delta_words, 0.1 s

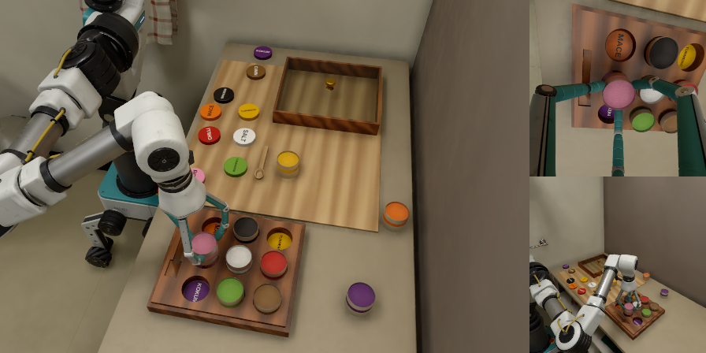R -130 781 464, 11 99 -1, 84 -10 -53, 47, tips 0 -28 198, 26 16 199, -26 16 199. Base. Camera 870, 0 78 63, 100 1 0

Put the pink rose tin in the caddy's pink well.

R left 1 down 9 close 15t500527492i459478482m541478482 B500500500
